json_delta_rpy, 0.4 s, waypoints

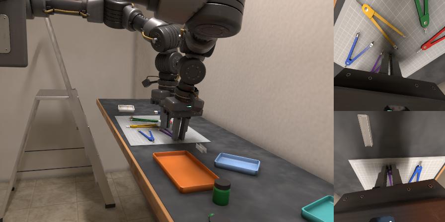R 532 -143 17, 0 18 -98, -100 0 0, 15. L 546 -37 24, 0 0 -100, 95 32 0, 7. Base. Camera 105 -786 257, 50 84 -21, 87 -50 6

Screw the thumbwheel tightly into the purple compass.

{"right": {"position": {"x": 0.1, "y": 0.6, "z": -0.2}, "rotation": {"roll": 0.0, "pitch": 0.0, "yaw": 0.2}, "grip": 0.07}, "left": {"position": {"x": 0.7, "y": -0.6, "z": 0.0}, "rotation": {"roll": -0.3, "pitch": -0.1, "yaw": -57.7}, "grip": 0.00}}
